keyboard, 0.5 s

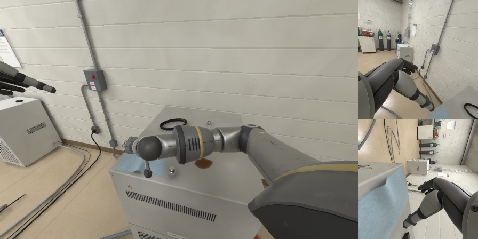R -170 381 421, 6 69 72, -99 -5 13, 81, tips 13 -7 104, 18 85 105, 3 88 105, -10 86 102, -24 85 87. L -324 75 298, 27 61 75, 91 9 -40, 81, tips 13 10 103, 18 -89 104, 3 -89 105, -11 -90 102, -24 -88 86. Camera 477, 0 48 87, 100 0 0

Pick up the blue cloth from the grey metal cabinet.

R> d4 f60 w34 l1 x5 thumb 0 -8 -2 index 0 2 -2 middle 0 0 -1
